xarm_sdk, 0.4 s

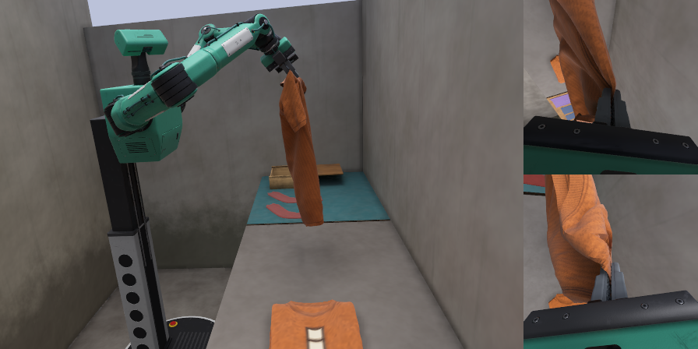R 679 -167 792, 54 34 -77, 82 -3 57, 3. L 674 177 777, 45 -50 -74, 85 -1 52, 3. Base. Camera 707 -1529 840, -12 95 -28, 99 10 -8
right.set_servo_cartesian([678.6, -166.5, 792.4, 143.3, -17.3, 100.5])
right.set_gripper_position(25)
left.set_servo_cartesian([674.4, 176.9, 777.0, 144.8, 24.8, 72.6])
left.set_gripper_position(20)
base.move(0.0, 0.0, 0.0)

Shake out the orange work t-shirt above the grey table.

right.set_servo_cartesian([678.5, -172.9, 791.8, 143.1, -16.3, 102.2])
right.set_gripper_position(0)
left.set_servo_cartesian([672.5, 172.6, 792.2, 142.5, 16.6, 78.9])
left.set_gripper_position(0)
base.move(0.0, 0.1, 0.0)
